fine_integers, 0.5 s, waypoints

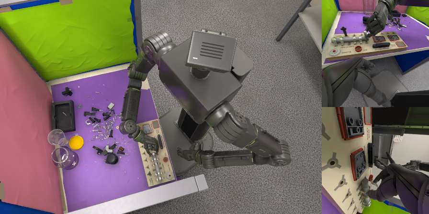R 289 53 59, 31 72 -61, -92 39 -1, 11, tips 13 23 105, 12 57 105, 6 37 57, -9 35 50, -18 34 46. L 120 127 41, -48 -49 -73, -88 30 38, 81, tips 13 10 103, 18 -89 104, 3 -90 105, -11 -90 102, -24 -88 86. Base. Camera 457 249 1385, -25 -26 -93, -79 61 4
28915,5273,5929,-12771,19214,6145,1102,1305,2303,10462,1228,5672,10535,574,3658,5682,-882,3467,5040,-1826,3401,4578,12003,12724,4124,15142,-18439,1007,8060,1266,1035,10330,1773,-8904,10425,334,-8953,10525,-1055,-9012,10209,-2366,-8788,8574,0,0,0

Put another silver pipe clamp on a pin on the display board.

28706,5143,4828,-12604,19283,6527,0,1352,2807,10359,1338,5114,10418,569,3663,5678,-897,3473,5024,-1790,3404,4571,11997,12708,4128,15145,-18443,1007,8060,1263,1035,10330,1775,-8904,10426,334,-8953,10525,-1056,-9012,10210,-2366,-8787,8574,-14,-10,-1
